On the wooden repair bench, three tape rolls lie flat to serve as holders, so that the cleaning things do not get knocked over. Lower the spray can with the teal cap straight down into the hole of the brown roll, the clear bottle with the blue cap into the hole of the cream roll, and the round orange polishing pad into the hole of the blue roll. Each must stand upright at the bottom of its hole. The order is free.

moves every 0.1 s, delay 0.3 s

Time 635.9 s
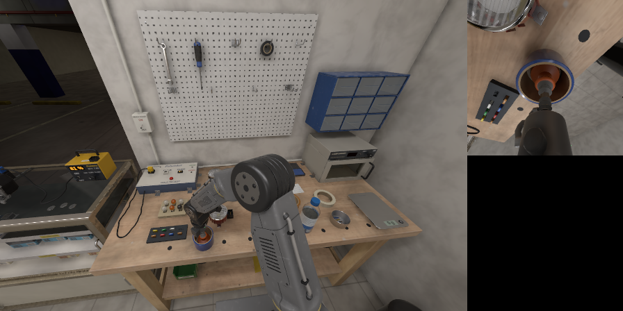C534 R465669348500600500582500443040e513556314

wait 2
R500495500
R500489500e501494491
R500478500
R500467500
R501458501
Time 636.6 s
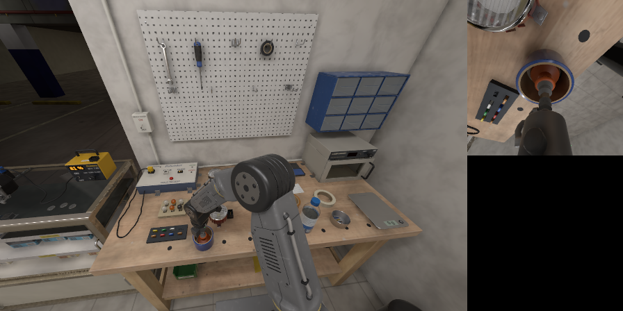C534 R465669348500600500582500443040e513555313

R500452500
R499450500
R499450500
R500456500
R500464500
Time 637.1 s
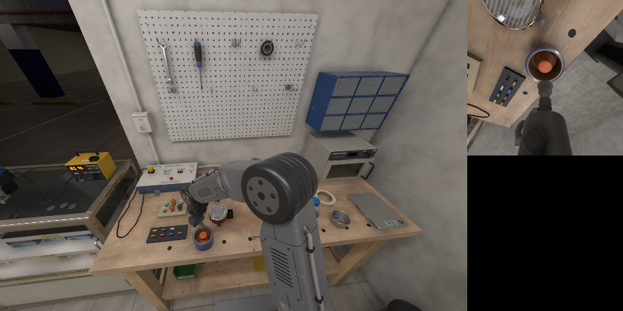C534 R466649348500600500582500443040e518548302

R500475500
R500485500
R500493500
hold
hold
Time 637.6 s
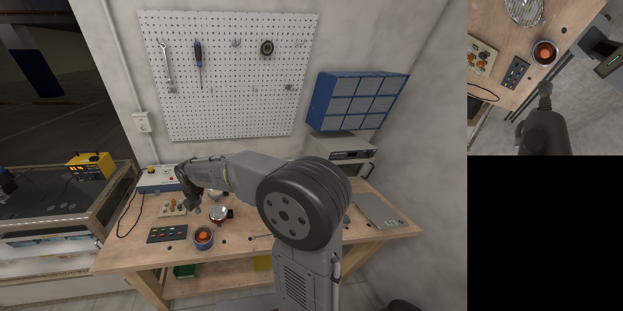C534 R465627348500600500582500443040e522543292

B500499500
B500490500
B500475500
B500462500
B500457500
B500463500
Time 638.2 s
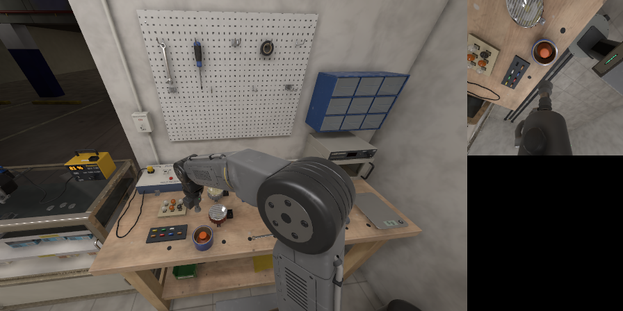C534 R466625348500600500582500443040e524543291

B500477500
hold
hold
hold
hold
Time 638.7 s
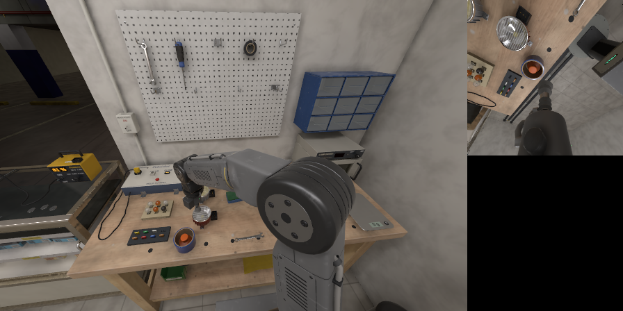C534 R465625348500600500582500443040e522543291

hold
hold
R506499503504501503500
R515497507508503506500
R527495513514505510500
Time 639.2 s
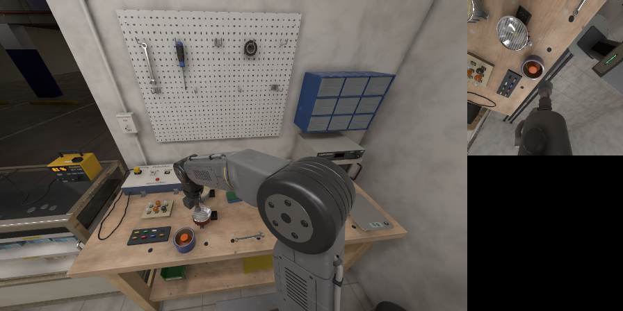C534 R465625348500600500582500443040e522543291

R538494519520506513500
R548492521524507513500
R552490522525508511500
R554490522526509507500
R555491520525509504500
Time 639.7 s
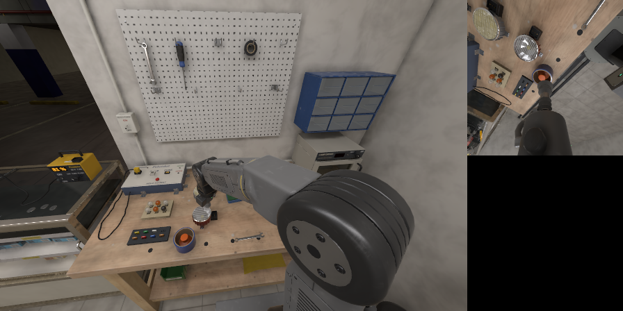C534 R477624354487597521577524440040e527540277

R556491517520509501500
R557490514514510497500
R557490510504510494500
R558491506493510493500
R558491501483509493500
